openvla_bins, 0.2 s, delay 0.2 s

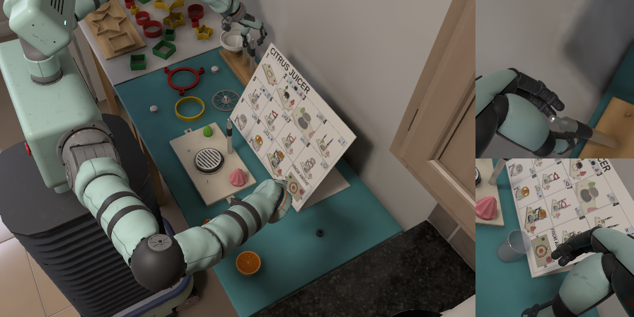R 90 114 1164, 0 59 81, 35 -76 55, 65, tips 12 0 104, 17 78 106, 4 78 105. L 51 -389 1563, 1 59 81, -99 13 -8, 28, tips 13 -19 104, 18 -60 106, 3 -60 105. Base. Camera 1999, -1 -59 -81

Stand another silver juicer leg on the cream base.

128 128 128 128 128 128 206 128 128 128 128 128 128 128 128 128 128 133 135 128 128 128 90 128 128 128 128 128 128 128 128 128 128 128 128
